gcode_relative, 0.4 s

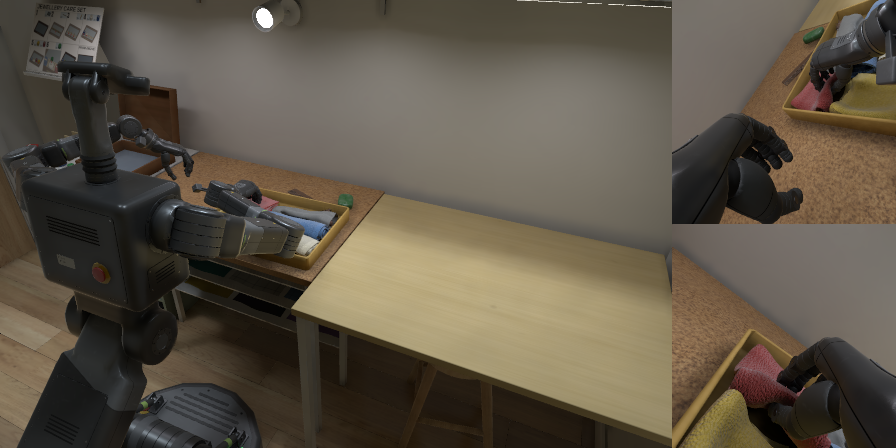R 608 55 793, 44 3 -90, 90 0 44, 8, tips 15 35 124, 21 58 126, 4 57 125, -13 52 122, -27 53 109. L 536 270 895, 3 -10 -99, -75 65 -9, 30, tips 15 -25 125, 21 -69 126, 4 -69 126, -12 -70 122, -27 -72 110. Base. Camera -559 -797 1602, 77 34 -54, 40 -92 -1

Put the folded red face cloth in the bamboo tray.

T1 G91 G1 X-3.1 Y0.3 Z3.5 A0.0 B0.0 C0.0 S17.1
T1 M100 (thumb) -1.2 -21.5 4.3
T1 M100 (index) 0.6 18.3 3.2
T1 M100 (middle) -0.2 15.4 2.0
T1 M100 (ring) -0.5 14.6 -0.4
T1 M100 (little) -1.1 14.4 0.6
T2 G91 G1 X0.0 Y0.0 Z0.0 A0.0 B0.0 C0.0 S29.9
